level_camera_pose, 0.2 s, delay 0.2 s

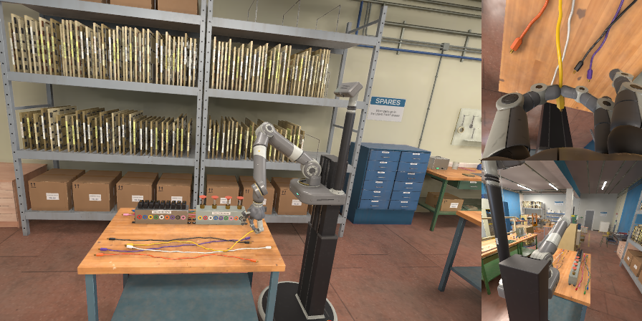R 148 793 1459, -1 99 12, -46 -11 88, 0, tips 0 -14 158, 30 95 176, 0 7 162, -30 95 176. Base. Camera 925, 2 24 97, 100 -8 0
R537698615499599512454489588000t500500500i500500500m500500500r500500500 B500500500

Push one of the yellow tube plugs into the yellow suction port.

R520685607491598516430483569000t500516491i500499500m500475482r500499500
